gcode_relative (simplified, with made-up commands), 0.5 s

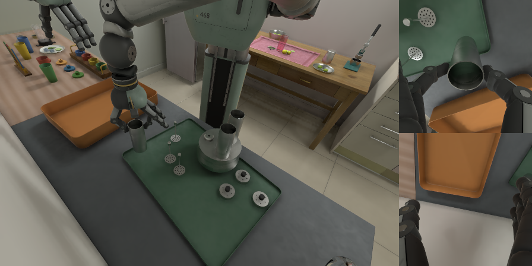R 436 -389 337, 0 0 -100, 0 100 0, 126, tips 0 -75 145, 23 74 147, 0 74 147, -23 74 147. L 519 -125 149, 0 0 -100, 66 -75 0, 40, tips 0 30 145, 23 -91 139, 0 -28 146, -23 -90 139. Base. Camera 852 188 560, -67 -21 -71, -36 93 7

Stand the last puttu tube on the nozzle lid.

T1 G91 G1 X0.0 Y0.5 Z0.2
T2 G91 G1 X-35.5 Y73.3 Z75.8 A-0.2 B0.0 C13.4 S25.3
T2 M100 (index) 0.0 2.2 1.6
T2 M100 (ring) 0.0 7.9 4.6
